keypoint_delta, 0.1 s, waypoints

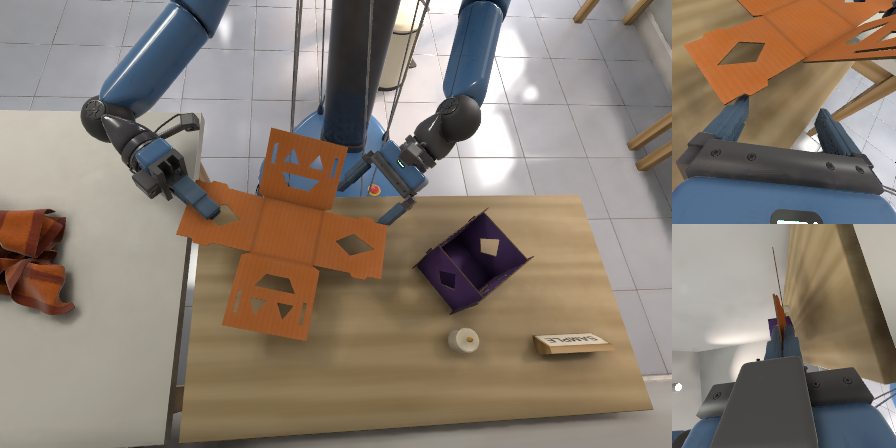R -161 534 239, 76 16 -63, -18 98 3, 6. L 92 593 284, -67 57 -48, -58 0 81, 93. Base. Camera 620, 7 92 38, 100 -8 0

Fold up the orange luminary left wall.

R530452494473590506460573508 L500500500497501504502501496 B500499500
